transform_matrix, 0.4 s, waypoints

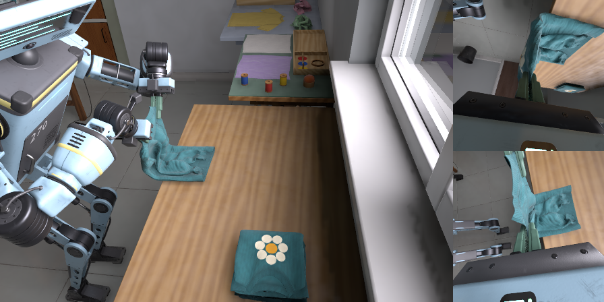R 466 -52 164, 1 60 -80, 100 1 2, 4. L 468 74 168, 3 -61 -79, 100 0 4, 4. Base. Camera 883 -862 798, -15 76 -63, 99 15 -6
right matrix: -0.020 1.000 0.010 0.466 0.797 0.010 0.603 -0.052 0.603 0.020 -0.797 0.164; gripper: 0.004
left matrix: 0.025 0.999 0.026 0.468 0.793 -0.004 -0.609 0.074 -0.609 0.036 -0.793 0.168; gripper: 0.004
base: 0.000 0.000 0.000

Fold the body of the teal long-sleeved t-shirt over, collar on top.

right matrix: 0.066 0.992 -0.106 0.493 0.802 0.011 0.598 -0.050 0.594 -0.125 -0.795 0.146; gripper: 0.002
left matrix: -0.062 0.994 -0.088 0.495 0.796 -0.004 -0.605 0.076 -0.602 -0.107 -0.791 0.151; gripper: 0.002
